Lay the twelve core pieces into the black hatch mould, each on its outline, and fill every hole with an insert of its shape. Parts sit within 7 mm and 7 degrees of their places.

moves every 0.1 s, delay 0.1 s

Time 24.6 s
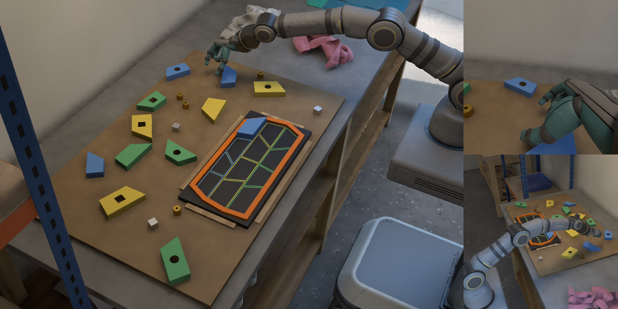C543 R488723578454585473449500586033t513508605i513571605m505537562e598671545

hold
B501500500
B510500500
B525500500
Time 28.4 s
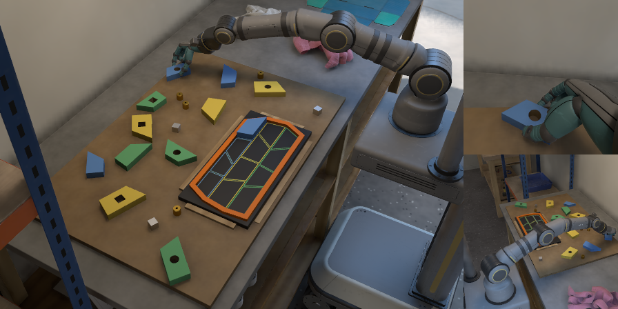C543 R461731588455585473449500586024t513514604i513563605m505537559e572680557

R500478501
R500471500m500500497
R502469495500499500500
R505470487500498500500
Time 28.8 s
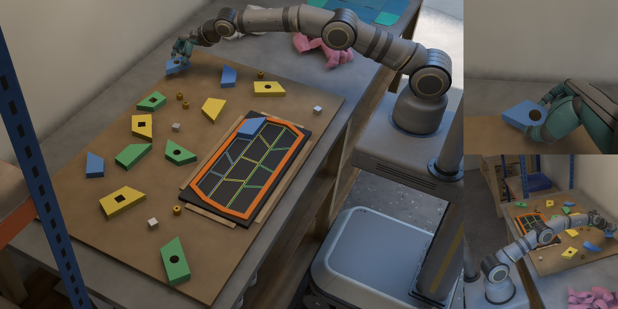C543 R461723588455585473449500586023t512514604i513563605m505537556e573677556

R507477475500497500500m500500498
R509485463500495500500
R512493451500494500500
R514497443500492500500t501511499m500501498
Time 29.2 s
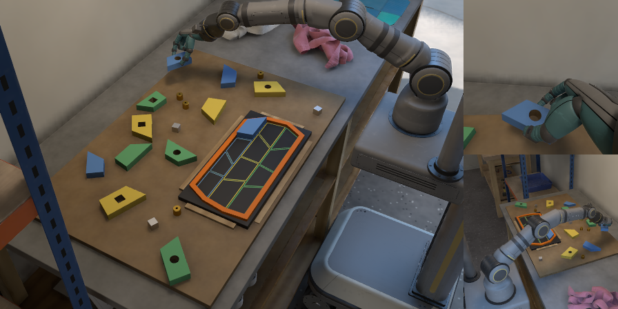C543 R464717577456585471445500583023t512514604i513563605m505537554e576667551

R516499438500492500500
R516500437499491499500
R516500437500492499500
R516499437499492499500
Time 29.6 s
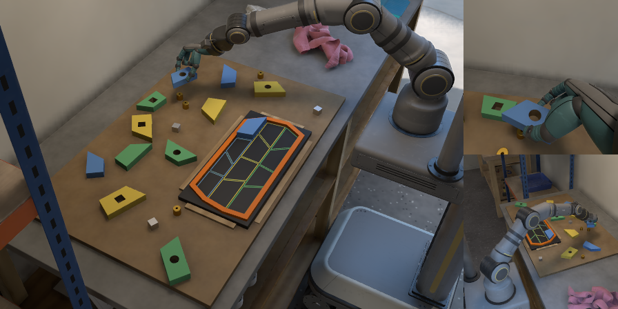C543 R469717555459585466437500577024t512514605i513563605m505538553e582657542

R515499437500492500500
R515499437500491500500
R515499438500491500500
R516499438500491500500
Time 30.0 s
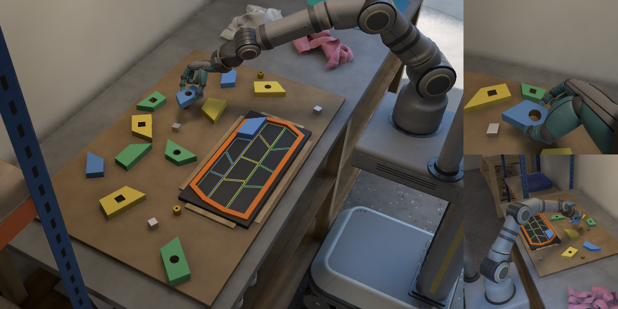C543 R474716532463585463429500571024t512514605i513563605m505538553e586652533

R516500438499492500500
R515499437499492500500
R515500437499492499500
R515499438500491499500
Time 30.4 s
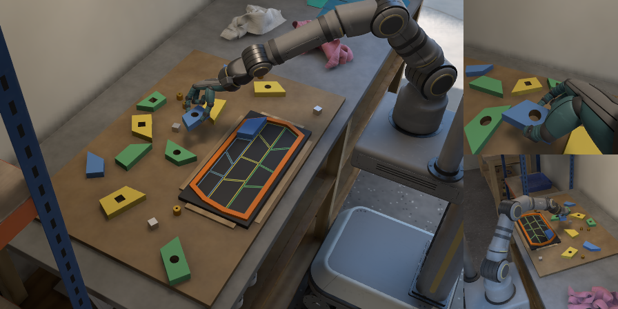C543 R480716510466585459423500563024t512514605i513563605m505538553e590650525

R516501438500491500500
R515502438500491500500
R515505439500492500500
R514507442500493500500
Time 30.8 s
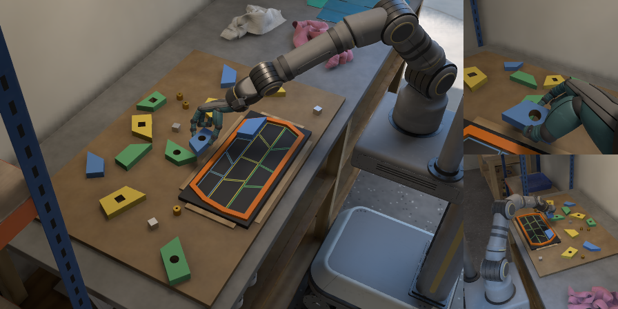C543 R485717488471585456416500555024t512514605i513563605m505538553e592651517

R512508451499494500500
R510508462499495500500
R507507475499496500500
R504505485
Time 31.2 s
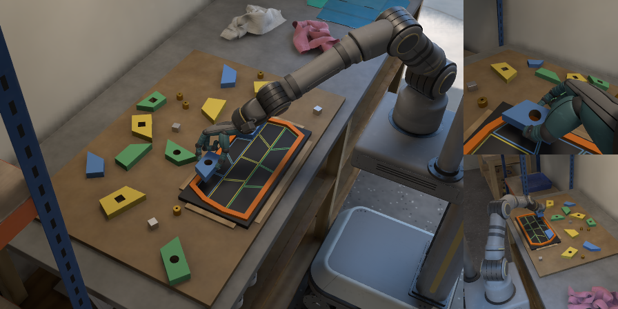C543 R489720473474585454413501549024t512514605i513563605m505538553e593654511

hold
R500501498
hold
hold
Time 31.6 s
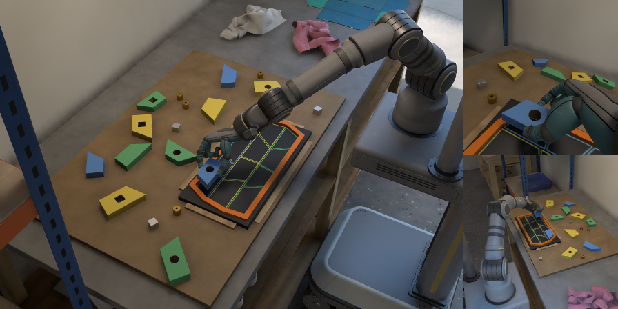C543 R489721471475585453413501549024t512514605i513563605m505538553e593654510

hold
R500502502t502511498
R500505502
R500508502500500499500
R500509501
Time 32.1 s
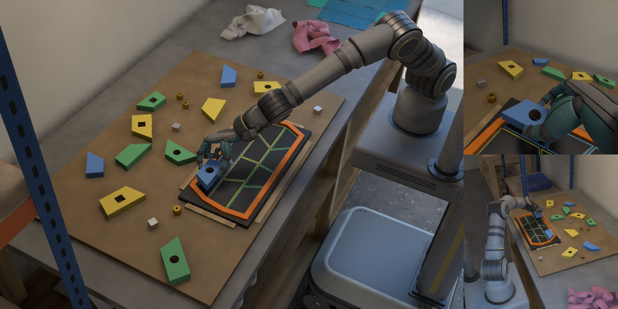C543 R489723471475585453413501549024t513514605i513563605m505538553e593655510

R500510501
R500511501
R499509501
R499507501t500508499i500492499
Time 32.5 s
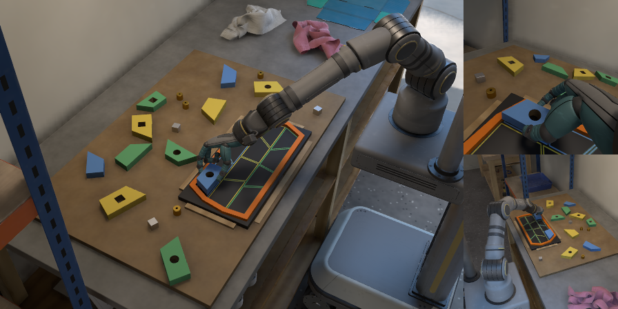C543 R489727471475585453413501549024t513514605i513563605m505538553e592656509

R498504501t500503500i500497500
R498503501t500499500i500501500
Rt500499500
Rt500498500i500502500
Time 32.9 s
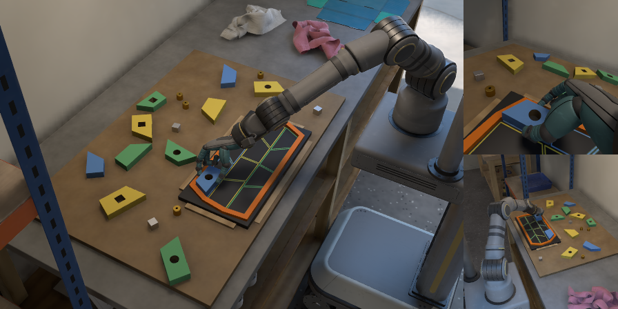C543 R488728471475585453413501549026t513513605i512565605m505538553e591657509

Rt500498500i500502500
Rt500496500i500504500
Rt500497500i500503500m500499502
Rm500499506
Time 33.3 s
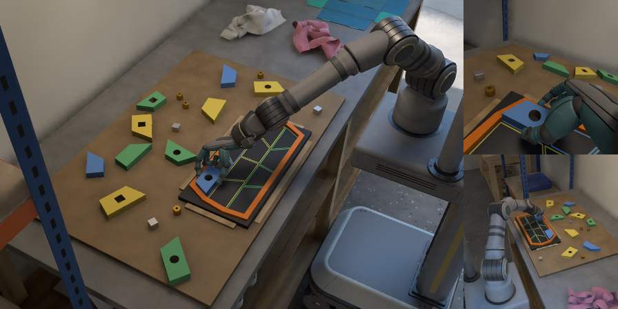C543 R488728471475585453413501549031t513509605i512568605m505538553e591657509

R500497501m500498506
R501494500500499500500t499498500i500503500m500500506
R501490499501497499500t499497500i500504500m500500504
R502486497503494498500
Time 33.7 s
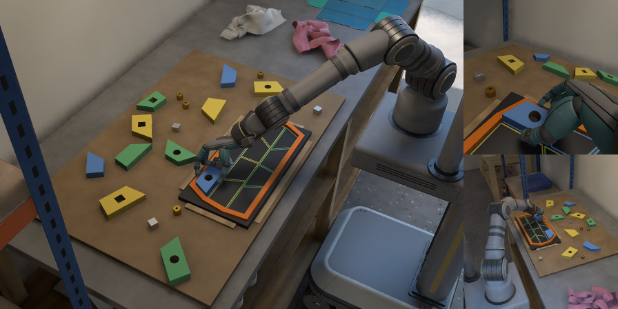C543 R489726471476585453412501548033t513508605i512571605m505536561e591657509

R503485495507488497500t500498500m500500502
R504484491511482496500
R506488488515476496500
R507491485518472496500
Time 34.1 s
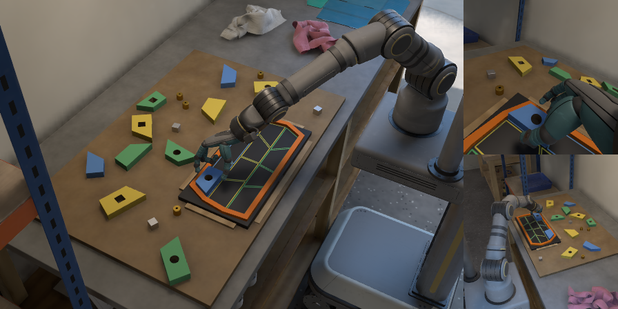C543 R490722468488591460405501531036t513506605i512573605m505536562e589656514

R509496484520470497500
R509498483520469498500
R510501483519470500500
R509502484518472501500
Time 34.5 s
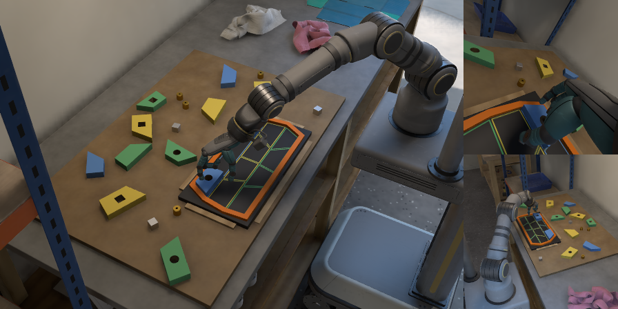C543 R494721463501598481400500495036t513506605i512573605m505536562e585659516

R509502486516476502500
R507502489513481503500
R505502493508487502500
R503502496505492502500
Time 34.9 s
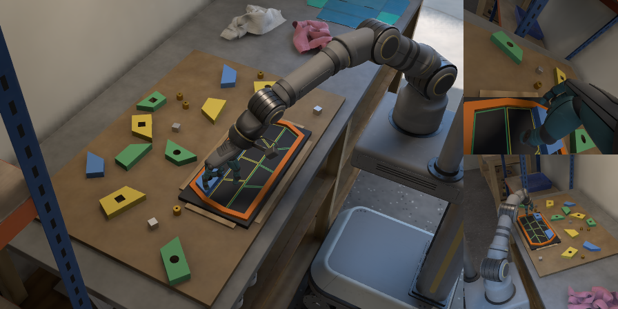C543 R496722459501600498404500470036t513506605i512573605m505536562e584662514

R502501499
hold
hold
hold
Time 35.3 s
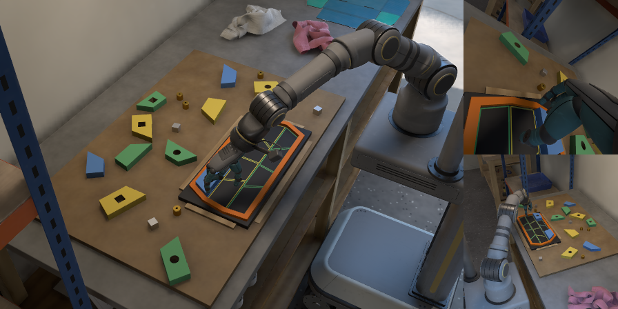C543 R497723458500600500405500467036t513506605i512573605m505536562e584662514

B500501500
B500508500
B499521500
B499536500
B499549500
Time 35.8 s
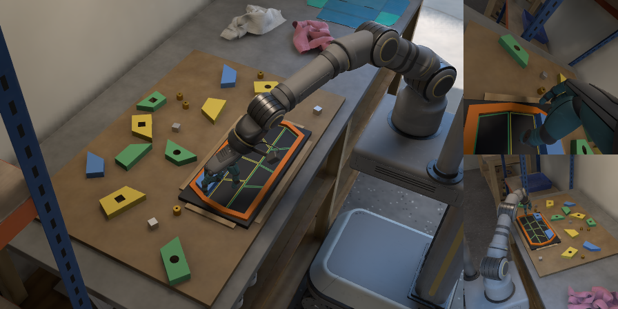C543 R493722452500600500405500468036t513506605i512573605m505536562e580662508

B499559500
B499564500
B499564500
B499560500
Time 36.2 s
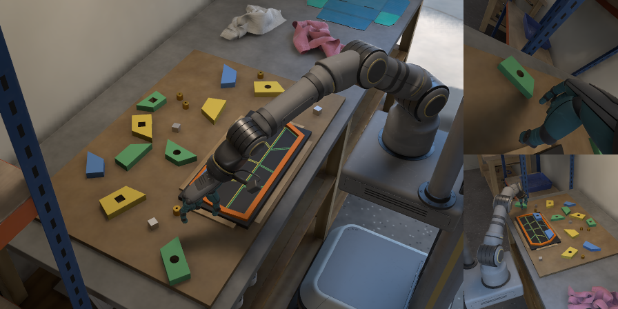C543 R481723430500600500405500468036t513506605i512573605m505536562e569662486

B499553500
B499541500
B499526500
B500511500
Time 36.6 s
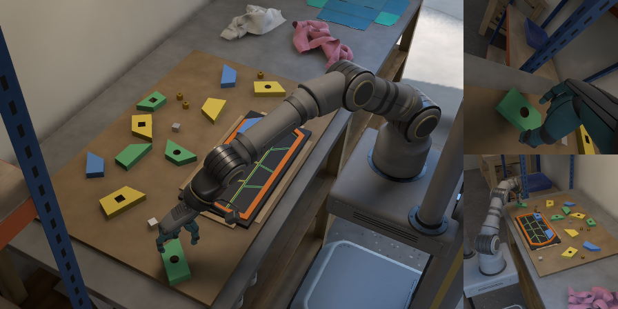C543 R473723415500600501405500468036t513506605i512573605m505536562e561661471

hold
hold
hold
hold
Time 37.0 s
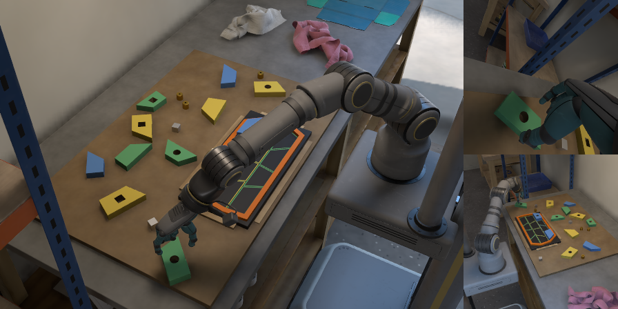C543 R473723415500600500405500468036t513506605i512573605m505536562e560661471

hold
hold
R500504501
R499508500
R499513500
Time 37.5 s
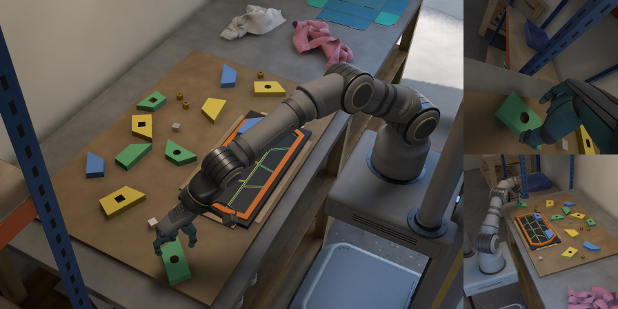C543 R473723415500600500405500468036t513506605i512573605m505536562e560662470

R498515500
R498515501
R498514500
R499510500
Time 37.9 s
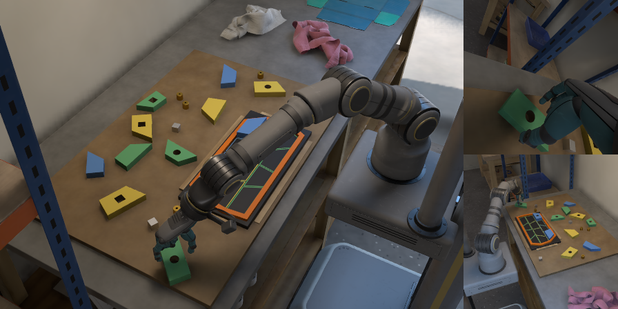C543 R472729414500600501405500468036t513506605i512573605m505536562e559664469

R500507500t500502500i500497500
R500503501t500504500i500495500
Rt500504500i500495500
Rt500504500i500495500
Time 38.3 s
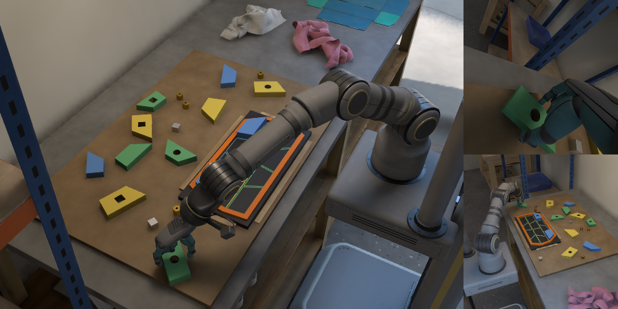C543 R472731414500600500405500468032t513508605i512569605m505536562e558665469

Rt500504500i500495500
Ri500495500
Rt500501500i500499500
Rt500505499i501495499m500500499
Rt500509499i501491499m500500497
Rt500510499i501490499
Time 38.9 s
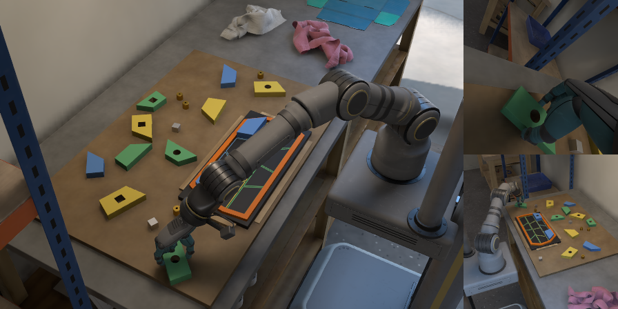C543 R472731414500600500405500468027t513511605i513565605m505536562e558665469

R500498501t501511499i501489499m500500497
R500494501m500500497
R501488501
R501479501m500500497
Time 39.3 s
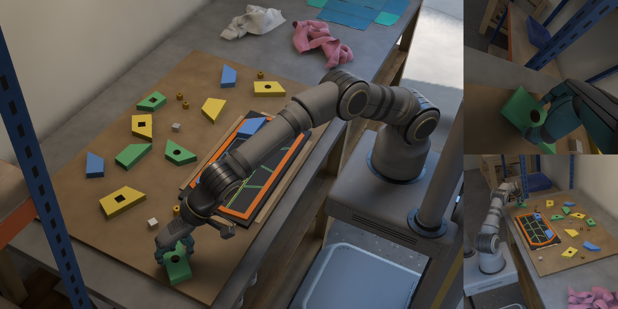C543 R472730414500600500405500468027t513511605i513564605m505536558e559664469

R501472502
R504468506500503500500
R510470512500506500500m500500498
R519477523500512500500
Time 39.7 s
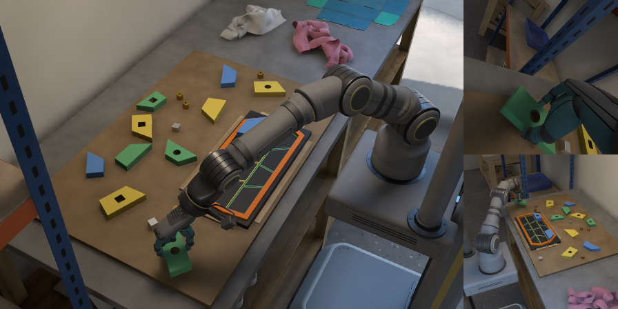C543 R473721415500600500405500469027t513511605i513564605m505536556e561660471

R528485533500518500500
R537493544500524500500m500501498
R543497551500528500500
R547500555500530500500
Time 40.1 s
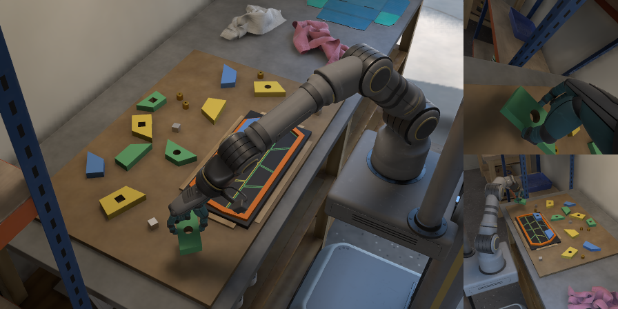C543 R483716426499600500400499490027t513511605i513564605m505537553e574647474

R547502556500531499500
R546505555500530499500
R543508552501529499500
R538509545501525499500
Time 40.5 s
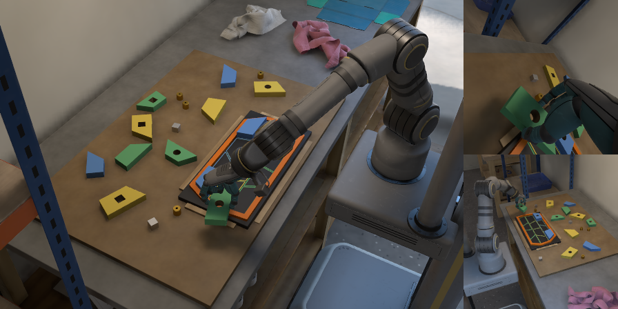C543 R499717445499600499403500526027t513511605i513564605m505537553e588639480

R530509536501520500500
R520507525501513500500
R512505516501508500500
R506503508
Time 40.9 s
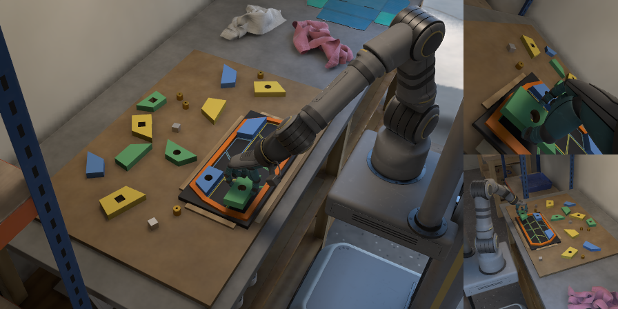C543 R508720457499600500412499547027t513511605i513564605m505537553e593637483

R503501503500502499500
R501500501
hold
hold
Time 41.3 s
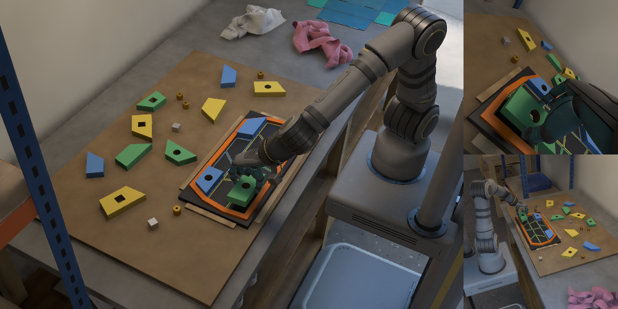C543 R510721458500600500413500549027t513511605i513564605m505537553e593637483

R498502502
R497505502501500500500
R497508502
R499510502
R500510502
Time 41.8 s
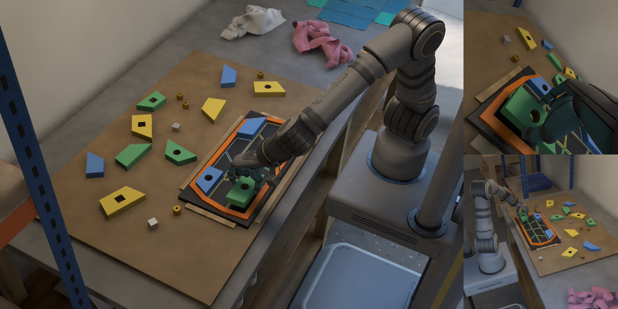C543 R509723458500600501413499549027t513511605i513564605m505537553e591637482

R500510502
R500509500
R500508499t501509499i501492499
R501506499t500503500i500497500
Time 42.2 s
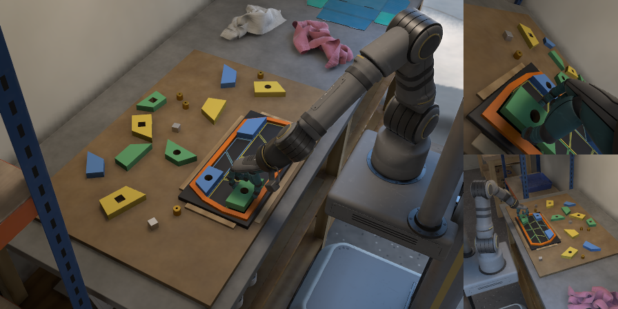C543 R509727458500600501413499549027t513511605i513564605m505537553e590638481

R501504499t500499500i500501500
Rt500498500i500501500
Rt500498500i500502500
Rt500498500i500502500
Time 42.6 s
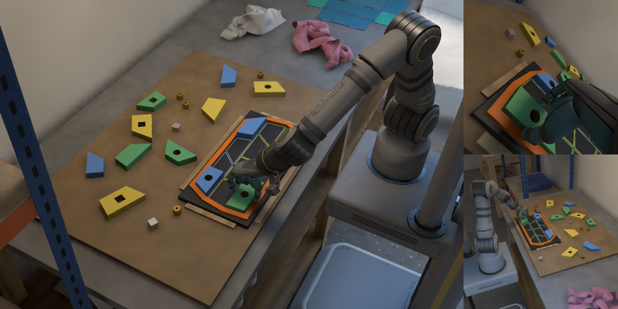C543 R509728457500600501413499549030t513509605i513566606m505537553e590638480

Rt500496500i500504500
Rt500498500i500505500m500499503
R500499501i500503500m500500505
R500496501t500501500m500500505
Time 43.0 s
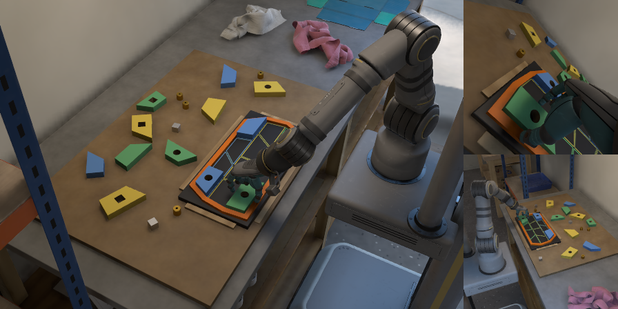C543 R509728457500600501413499549035t513507605i513571606m505537555e590638480

R500492502m500500507
R500486507499499500500t500505500i500496500
R499481515500498500500t500501500i500501500
R498479528500497500500i500501500
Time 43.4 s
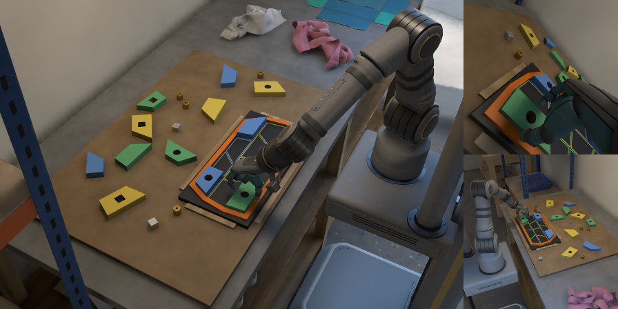C543 R509724459500600501412499548031t513509605i513569606m505537562e592637483

R497480541500496500500
R497485554500495500500t500499500
R496490563500494500500
R495495567500494500500
